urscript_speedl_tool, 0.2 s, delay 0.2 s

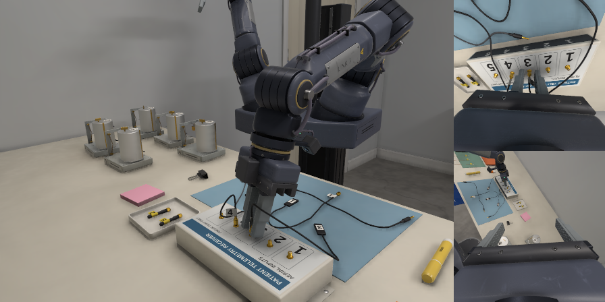R -127 -125 1021, -11 59 -80, -90 -40 -17, 110. L 32 288 472, -23 97 -11, 44 0 -90, 20. Camera 346, -1 32 95, 100 4 0

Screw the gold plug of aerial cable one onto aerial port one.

speedl(in_tool([0.000, 0.000, 0.000, 0.00, 0.00, 0.00]), a=5) # right
rq_move(0) # right
speedl(in_tool([-0.006, -0.004, -0.150, 0.03, 0.04, -0.06]), a=5) # left
rq_move(208) # left
